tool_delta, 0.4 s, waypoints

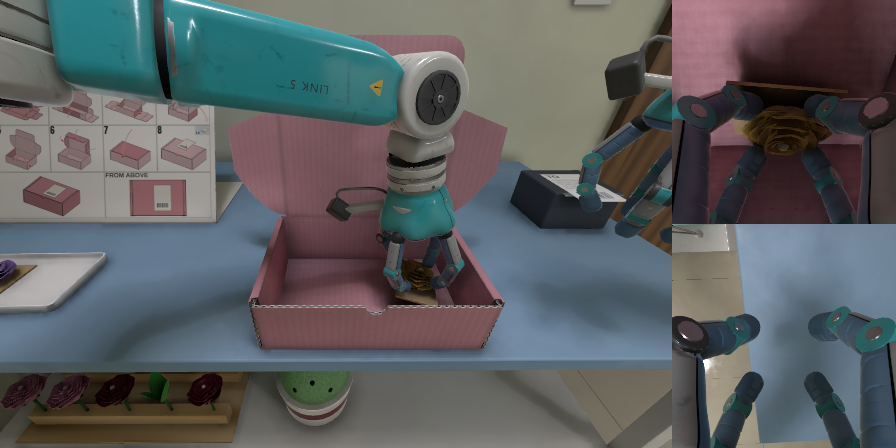R 280 133 231, -12 99 4, 72 6 69, 45, tips 0 -29 123, 29 0 123, 0 29 123, -29 0 123. L 106 248 280, 16 99 0, -68 11 72, 39, tips 0 26 122, 26 0 122, 0 -26 123, -26 0 123. Base. Head 0 32. Camera 287, 0 53 85, 100 0 0

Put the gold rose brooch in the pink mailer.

R500500500500500500501t500500500i500500501m500500500r501500500 L501500512500500500502t500502500i502500500m500498500r498500500 B500500500
